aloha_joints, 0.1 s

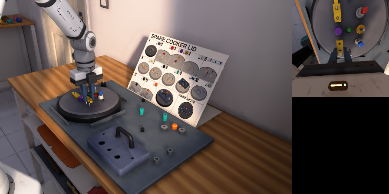R joints -5 25 114 1 41 -64, 532 40 91, 0 1 -100, 93 -37 0, 19. Torso joints 502. Base. Camera -113 -517 557, 79 38 -48, 45 -89 3
[-0.081, 0.435, 1.993, 0.013, 0.714, -1.124, 0.17, 0.502, 0.000, 0.000, 0.000]

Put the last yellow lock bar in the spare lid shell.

[-0.079, 0.442, 1.995, 0.013, 0.704, -1.127, 0.00, 0.502, 0.000, 0.000, 0.000]
